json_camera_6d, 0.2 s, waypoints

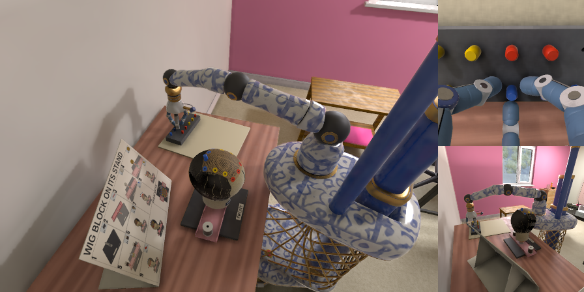R -203 -109 1182, -2 70 71, -79 42 -44, 23, tips 0 -20 146, 17 10 147, -17 9 147. Base. Camera 823, 2 -70 -71
{"arm": {"position": [-0.203, -0.109, 1.182], "rotation": [0.607, 0.575, -0.548, -0.794, 0.422, -0.437], "gripper": 0.023, "thumb": [0.000, -0.020, 0.146], "index": [0.017, 0.010, 0.147], "middle": [-0.017, 0.009, 0.147]}, "base": [0.000, 0.000, 0.000]}

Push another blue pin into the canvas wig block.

{"arm": {"position": [-0.203, -0.109, 1.179], "rotation": [0.607, 0.575, -0.548, -0.794, 0.422, -0.438], "gripper": 0.022, "thumb": [0.000, -0.018, 0.146], "index": [0.015, 0.009, 0.147], "middle": [-0.015, 0.008, 0.147]}, "base": [0.001, -0.001, 0.000]}
